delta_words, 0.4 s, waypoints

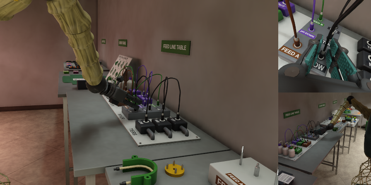R -6 294 1069, 74 49 46, 53 0 -85, 20. Camera 378, 1 22 98, 100 -4 0

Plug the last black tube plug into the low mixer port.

R left 52 up 53 near 27 tipnear 4 tipleft 5
